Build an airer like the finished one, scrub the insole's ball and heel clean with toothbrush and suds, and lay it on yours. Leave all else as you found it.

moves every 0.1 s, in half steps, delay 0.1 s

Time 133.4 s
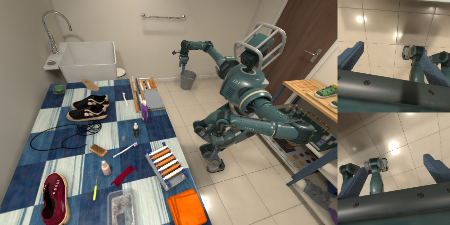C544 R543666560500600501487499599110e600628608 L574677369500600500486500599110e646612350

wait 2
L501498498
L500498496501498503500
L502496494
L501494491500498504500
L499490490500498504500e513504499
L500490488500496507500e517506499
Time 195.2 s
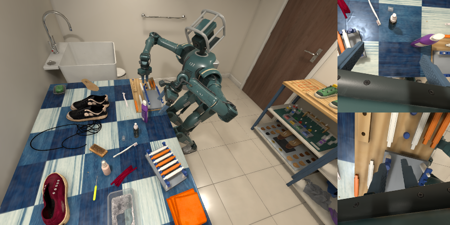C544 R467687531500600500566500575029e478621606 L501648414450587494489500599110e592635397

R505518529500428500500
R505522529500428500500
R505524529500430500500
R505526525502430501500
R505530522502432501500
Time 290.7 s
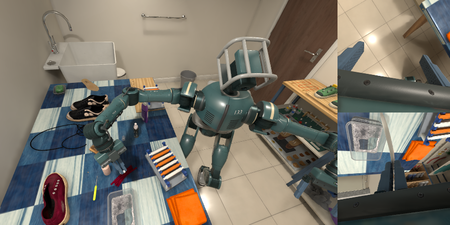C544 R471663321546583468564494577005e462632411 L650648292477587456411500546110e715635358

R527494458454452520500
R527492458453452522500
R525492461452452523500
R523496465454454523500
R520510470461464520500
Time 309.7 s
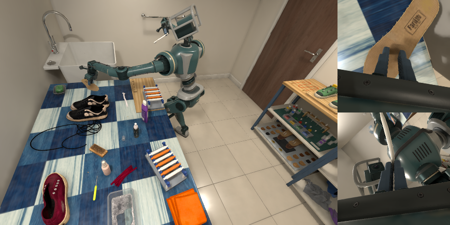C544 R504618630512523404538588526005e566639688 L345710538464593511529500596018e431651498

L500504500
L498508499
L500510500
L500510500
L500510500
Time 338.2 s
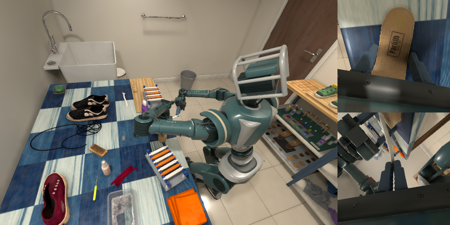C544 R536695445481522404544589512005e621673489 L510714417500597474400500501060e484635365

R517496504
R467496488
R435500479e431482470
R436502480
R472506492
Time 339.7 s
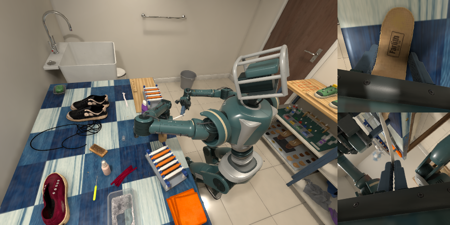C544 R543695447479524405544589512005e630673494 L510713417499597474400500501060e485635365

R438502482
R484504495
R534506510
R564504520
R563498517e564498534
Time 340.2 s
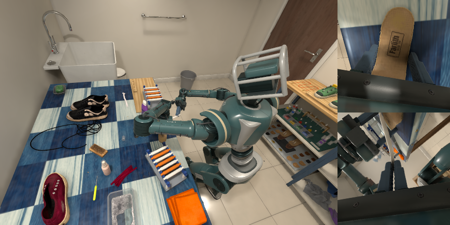C544 R536695444479524405544589513005e622673490 L510714417500597474400500501060e484635365

R515496503
R464496489
R435500479
R440502483
R484506495
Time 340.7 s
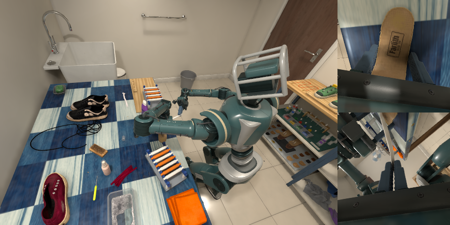C544 R536695444480524405545588513005e622672491 L510714417500597474400500501061e484635365

R534506510
R565504518
R560498517
R515496503
R466496490
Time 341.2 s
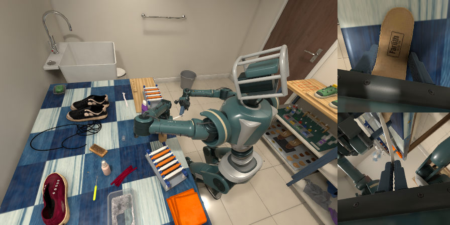C544 R542695446479524405544589513005e629673493 L510714417500597474400500501060e485635365

R435500479
R438504482
R484506495
R534506510e540500523
R565502518
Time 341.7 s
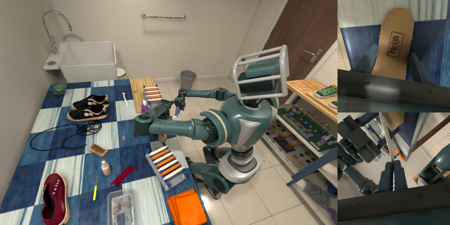C544 R533695443480524405544589513005e619672488 L510714417500597474400500501060e484635365

R562498518
R517496504
R464498489
R435500479
R438504482
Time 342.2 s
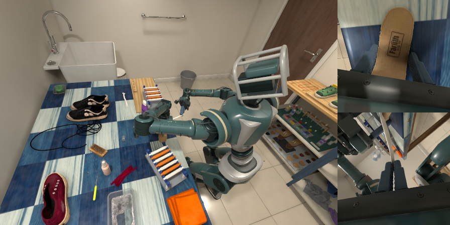C544 R540695445480524405545589513005e626673492 L510714417500597474400500501060e485635365

R484506495
R534506510
R565502518
R560498517
R517496504
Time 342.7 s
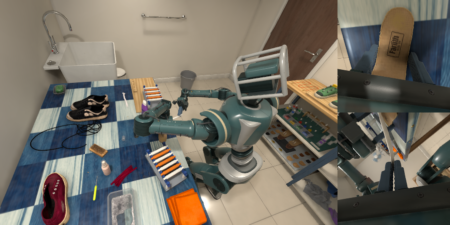C544 R540695445479524405544589513005e627673492 L510714417500597474400500501060e484635365

R466496490
R435500479e432484473
R438504482
R484506495
R534506510
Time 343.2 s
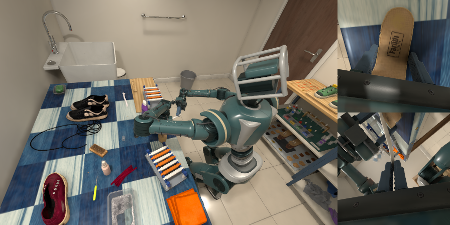C544 R534695443480524405545588513005e620672489 L510714417500597474400500501061e485636365

R564502520
R560498517
R515496503
R465498487
R436500480
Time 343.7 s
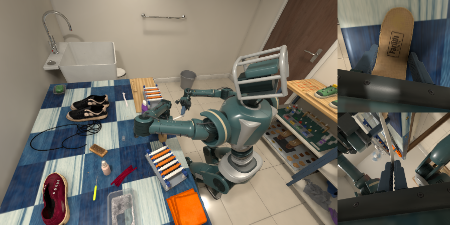C544 R543695446479524405544589513005e630673494 L510714417499597474400500501060e485636365

R440504483
R484506495
R534506510
R565504518
R560498517e560496532
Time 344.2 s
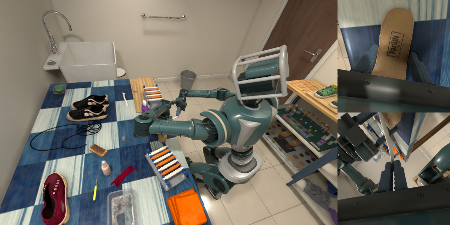C544 R536695443479524405544589513005e623673490 L510714417500597474400500501060e484635365

R515496503
R466496490
R436500480
R436504480
R472506492
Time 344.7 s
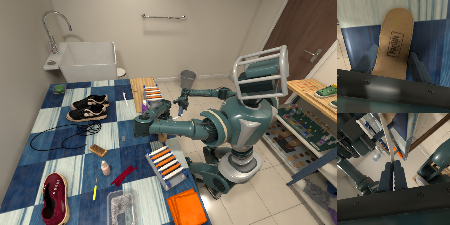C544 R537694443480524405545588513005e623672491 L510714417500597474400500501061e484635365

R508506503
R519506507
hold
R503502499
hold
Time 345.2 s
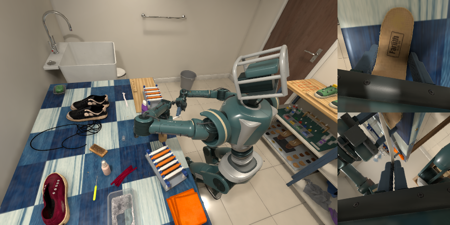C544 R535695443479524405544589513005e622673490 L510714417500597474400500501060e485635365

R509502501
R540500509
R566498516
R531496508
R472496492
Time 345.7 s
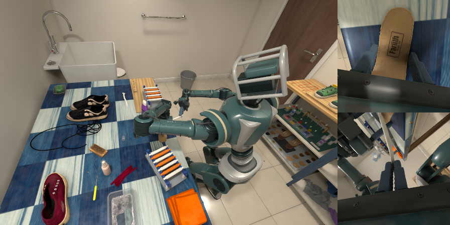C544 R542695444479524405544589513005e629674493 L510714417500597474400500501060e485635365

R434500481
R436502480
R484506495
R534506510e537500524
R564504520
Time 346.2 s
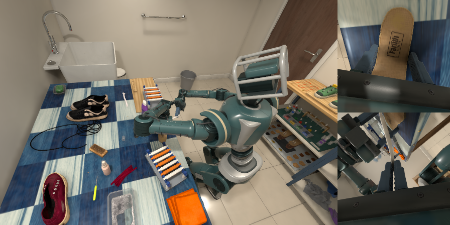C544 R533695442480524405544589513005e620673488 L510714417500597474400500501060e484635365

R560498517
R515496503
R466496490
R435500479
R438504482
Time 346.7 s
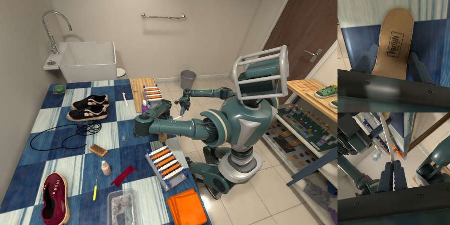C544 R540695444480524405545589513005e627673493 L510714417500597474400500501060e485636365

R484506495
R534506510
R565504518
R563498517
R515496503e514490511
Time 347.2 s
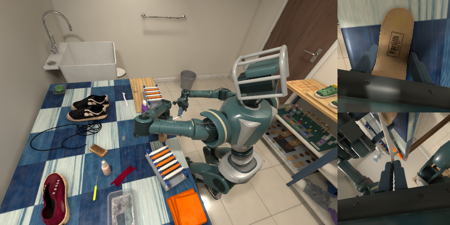C544 R540695443479524405544589513005e627674492 L510714417500597474400500501060e485636365

R464496489
R434500481
R438504482
R484506495
R536506511
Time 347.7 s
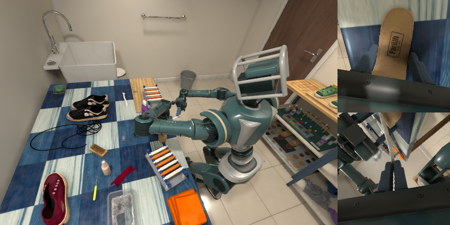C544 R534695441480524405545589513005e620672489 L510714417500597474400500501060e485636365

R565504521
R563498517
R515496503
R464498489
R435500479
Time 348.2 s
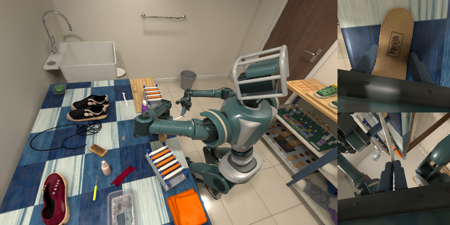C544 R543695444479524405544589513005e630674494 L510714417499597474400500501060e485636365

R438504482
R484506495
R534506510e538500522
R565504518
R560498517
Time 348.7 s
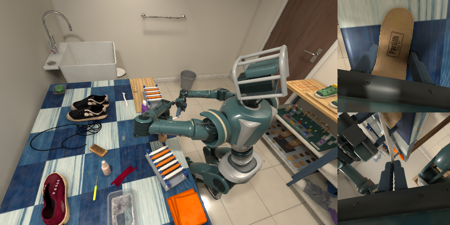C544 R536695442479524405544589513005e623673490 L510714417500597474400500501060e484635365

R515496503
R466496490
R436500480
R438504482
R484506495
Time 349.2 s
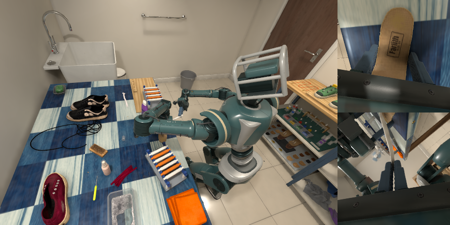C544 R537695442480524405545588513005e623673491 L510714417500597474400500501060e484635365

R534506510
R565504518
R561498516
R517496504e514490511
R466496490
